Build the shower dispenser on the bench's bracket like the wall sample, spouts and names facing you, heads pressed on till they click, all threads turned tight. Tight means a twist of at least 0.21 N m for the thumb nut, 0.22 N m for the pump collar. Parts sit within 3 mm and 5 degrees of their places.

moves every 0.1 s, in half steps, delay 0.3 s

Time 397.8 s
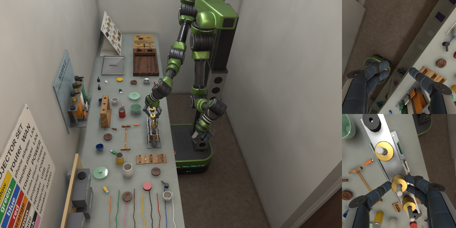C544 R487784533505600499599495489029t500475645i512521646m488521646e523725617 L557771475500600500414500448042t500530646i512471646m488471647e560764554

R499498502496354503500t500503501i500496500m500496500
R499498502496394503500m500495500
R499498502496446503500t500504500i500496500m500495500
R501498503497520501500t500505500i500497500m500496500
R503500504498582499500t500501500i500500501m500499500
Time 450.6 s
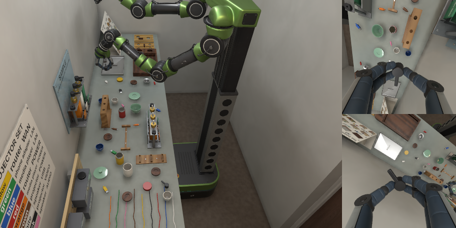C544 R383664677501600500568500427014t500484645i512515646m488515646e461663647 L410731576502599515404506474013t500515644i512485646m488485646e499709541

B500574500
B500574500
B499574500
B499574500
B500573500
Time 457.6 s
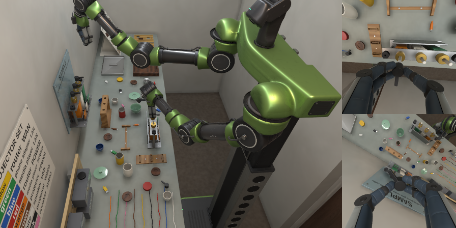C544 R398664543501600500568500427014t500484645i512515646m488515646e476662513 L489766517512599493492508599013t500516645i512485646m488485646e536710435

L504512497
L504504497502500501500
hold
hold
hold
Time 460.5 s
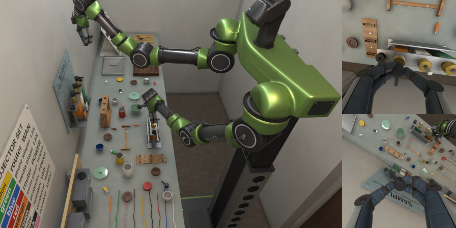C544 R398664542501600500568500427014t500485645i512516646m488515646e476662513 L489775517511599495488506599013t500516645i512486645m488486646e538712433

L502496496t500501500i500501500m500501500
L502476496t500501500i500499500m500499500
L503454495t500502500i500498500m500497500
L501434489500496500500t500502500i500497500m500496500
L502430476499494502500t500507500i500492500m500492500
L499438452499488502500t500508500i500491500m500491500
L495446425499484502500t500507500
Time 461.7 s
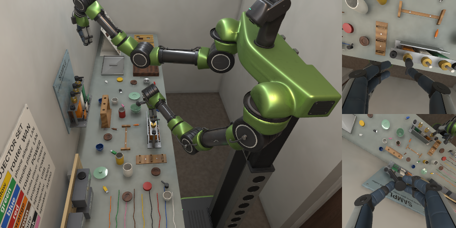C544 R398664543501600500568499427014t500485645i512516646m488515646e476662513 L487760502510599496477506597037t500528645i512474646m488474646e542721422

R585594511501528503500 L483472328495466504500
R602612513499536502500 L481476327495466504500
R612622512499542502500t500516493i500487494m500484493 L481478327498464504500
R616626512499544502500t500519492i500485494m500482493 L481482327498464504500
R619628511499544502500t500521491i500483493m500480492 L482486325498462504500
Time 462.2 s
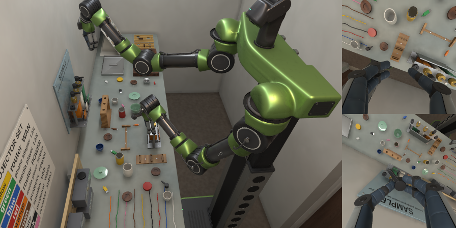C544 R407676544499600500560501420014t500485645i512516646m488515646e481681513 L483754472507600497458505591038t500528645i512473646m488474646e548731404

R619628511499542502500t500521490i500483493m500480491 L482490325497462505500
R620628514499542502500 L481494324497462505500
R620628514497542501500 L480496326497464505500
R620626514497542501500 L480500326498464504500
R618626513497542501500 L480504326498464504500
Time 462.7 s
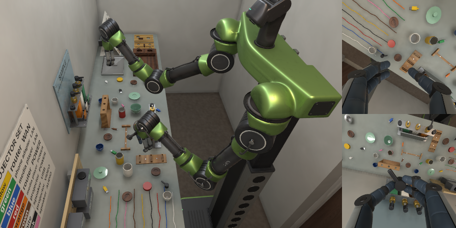C544 R429701546497600500535501406013t500485645i512515646m488515646e498708511 L478751439505600499437504577038t500528645i512473646m488474646e556736391

R618624513497544501500t500519492i500485494m500482493 L480510326500464504500
R619624511497544501500t500514494i500489495m500486494 L481516324500464504500
R621624510497546501500 L481520327500464504500
R622622509496546500500 L483524332500466504500
R623622507495546497500t500515494i500488496 L484526344498472504500
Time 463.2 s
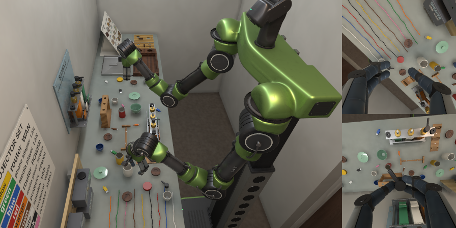C544 R452726549495600499507499400014t500485645i512515646m488515646e521726508 L474751405503600500420502559038t500528645i512473646m488474646e562738383

R622620506493542496500t500516494m500485494 L486524373498480504500
R615618505493538496500t500517493i500487495 L489518406499486502500
R593612504495530497500 L493512442
R567602502496522498500t500516493i500488495 L496506469
R540584501
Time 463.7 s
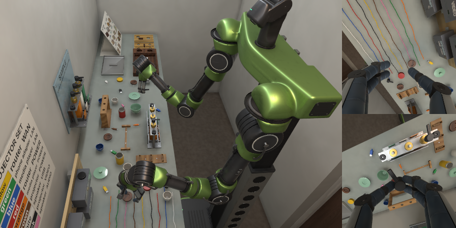C544 R478753551495600496474495404014t500484645i512515646m488515646e544736501 L470756374500600501409500542038t500528645i512473646m488474646e563738378

R521566500
R509544500
R504526500
hold
hold
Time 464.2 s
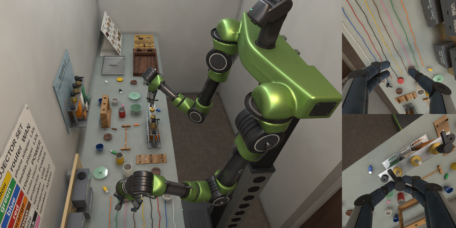C544 R486769551496600495465494407014t500484645i512515646m488515646e554738497 L469757370500600501408500540038t500528645i512473646m488474646e562738378

hold
hold
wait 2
R502500496
R503500495 L500500500
hold
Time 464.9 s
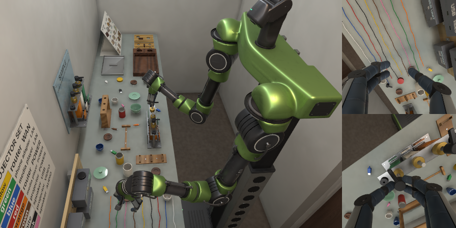C544 R486771551495600495465494407014t500484645i512515646m488515646e555738497 L469757370500600501408500540038t500528645i512473646m488474646e562738378

hold
L503500499
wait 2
R501508503499500497500
R501518507498500495500
R501526507
R502526505
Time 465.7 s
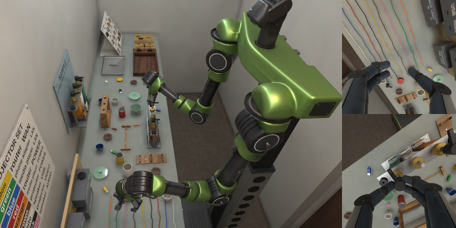C544 R486771551496600495465494407014t500484645i512515646m488515646e555738496 L469757370500600501408500540038t500528645i512473646m488474646e562738378

R502526501
R503528499t500519492i500485494m500482493
Rt500522490i500483493m500480491
Rt500525488i500480492m500478490
R503514499
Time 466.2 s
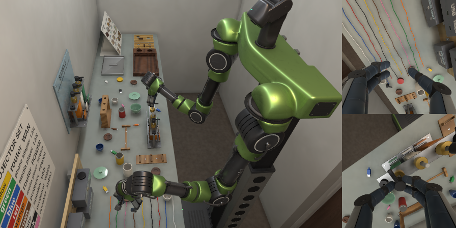C544 R486775552498600495464494407014t500484645i512515645m488515646e554738497 L469757370500600501408500540038t500528645i512473646m488474646e562737378

Rm500478490
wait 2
R503506499
R503498499
R503496499
R503494499
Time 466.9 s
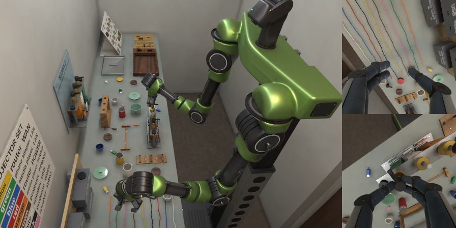C544 R486776552498600495464494407013t500485644i512515645m488515646e554738497 L469757370500600501408500540038t500528645i512473646m488474646e562738378

hold
Rt500520492i500485494m500482493
Rt500517494i500487495m500484494
hold
Rt500516493m500485494
hold
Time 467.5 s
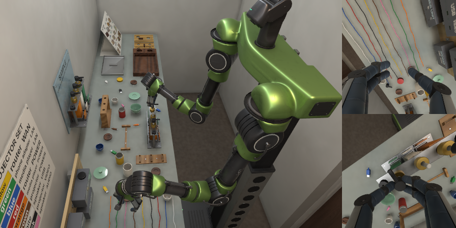C544 R486775552498600494464494407014t500484645i512515646m488515646e554738497 L469757370500600501408500540038t500528645i512473646m488474646e562738378

Rt500513495i500491496m500488495
R503500499t500504499i500497499m500496499
R503498499t500499500i500501500m500501500
R503478499t500498500i500502500m500502500
R502456496t500497500i500503500m500503500
R502438492502494501500t500496500i500504500m500504500
R503434481502484501500t500490500i500509500m500509500
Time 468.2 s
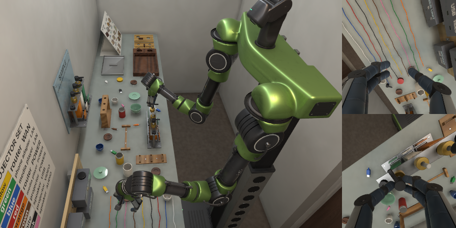C544 R486775552498600494464494407018t500482646i512517646m488517647e554738497 L469757370500600501408500540038t500528645i512473646m488474646e562738378

R507442461504470502500t500492500
R512456439504458502500t500497500i500503501m500503500
R519472406504442500500t500496500i500504501m500505500
R522484378506430501500
R525494355506420501500i500503500
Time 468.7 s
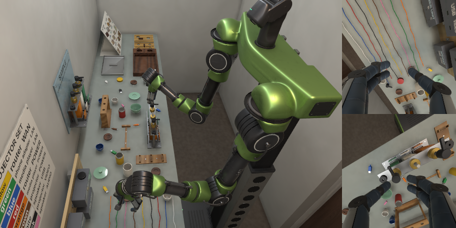C544 R486764547498600496477496403035t500473646i512525646m488525647e556738496 L469757370500600501408500540038t500528645i512473646m488474646e562738378

R529502343506416501500
R532512338504414500500
R533520336503414499500
R535528337501414498500
R536536340501414498500
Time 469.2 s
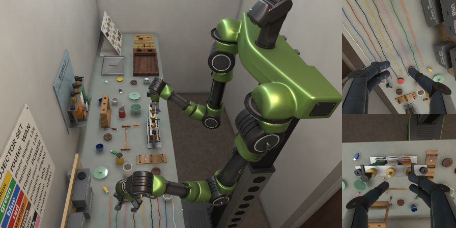C544 R491763520499600500528500404042t500470646i512528647m488529647e575738489 L469757370500600501408500540038t500528645i512473646m488474646e562738378

R538544344499414497500
R542550345499412497500
R543556348497412496500
R543560348496412495500
R543564348496414495500
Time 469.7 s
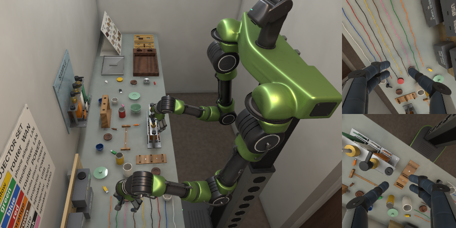C544 R497770489500600503577501436042t500470646i512529647m488529647e591735498 L469757370500600501408500540038t500528645i512473646m488474646e562738378

R543568348497414494500
R542570350497414494500
R541572352497414494500
R541572354494414494500
R539570362494416494500
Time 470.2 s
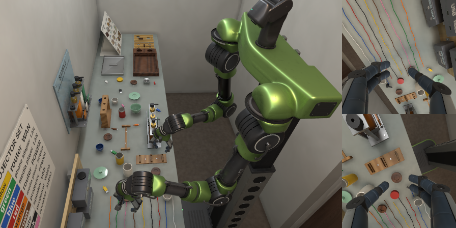C544 R505783456503600503600497495042t500470646i512529647m488529647e588734509 L469757370500600501408500540038t500528645i512473646m488474646e562738378

R534570385494426494500
R526572409496440495500
R517574443496460495500
R510576469496476498500
R505572487
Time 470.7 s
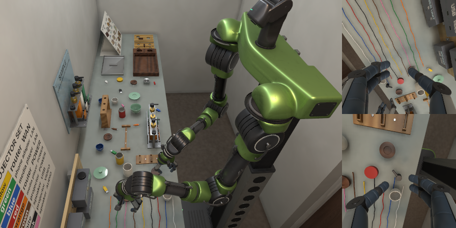C544 R511797433504600504589494545042t500470646i512529647m488529647e578737507 L469757370500600501408500540038t500528645i512473646m488474646e562738378

R503562495
R503542499
R502524501
hold
hold
